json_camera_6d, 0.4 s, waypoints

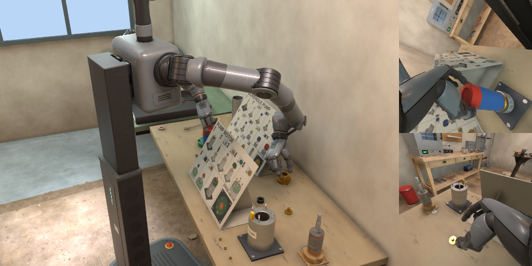R 344 160 1596, 38 92 7, -79 36 -49, 25, tips 17 17 124, 26 73 125, 6 44 75, -13 40 67. L 47 -23 1922, 38 83 40, -7 -41 91, 34, tips 16 -11 124, 26 -79 125, 6 -45 64, -14 -43 56. Base. Camera 1857, -2 -88 -48
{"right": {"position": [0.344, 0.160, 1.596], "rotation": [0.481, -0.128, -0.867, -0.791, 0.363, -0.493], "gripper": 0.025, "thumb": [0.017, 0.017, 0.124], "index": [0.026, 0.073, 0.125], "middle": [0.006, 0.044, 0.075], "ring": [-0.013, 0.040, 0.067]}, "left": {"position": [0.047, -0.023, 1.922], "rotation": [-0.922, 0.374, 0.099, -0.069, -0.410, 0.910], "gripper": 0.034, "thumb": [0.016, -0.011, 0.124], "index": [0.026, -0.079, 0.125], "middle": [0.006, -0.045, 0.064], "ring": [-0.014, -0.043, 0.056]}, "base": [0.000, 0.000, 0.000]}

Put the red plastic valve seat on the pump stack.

{"right": {"position": [0.345, 0.245, 1.623], "rotation": [0.324, -0.078, -0.943, -0.884, 0.329, -0.332], "gripper": 0.024, "thumb": [0.017, 0.018, 0.124], "index": [0.026, 0.074, 0.125], "middle": [0.006, 0.044, 0.074], "ring": [-0.013, 0.040, 0.066]}, "left": {"position": [0.046, -0.022, 1.923], "rotation": [-0.920, 0.381, 0.097, -0.077, -0.415, 0.906], "gripper": 0.019, "thumb": [0.020, -0.025, 0.123], "index": [0.025, -0.065, 0.123], "middle": [0.006, -0.045, 0.064], "ring": [-0.013, -0.043, 0.056]}, "base": [0.000, 0.000, 0.000]}
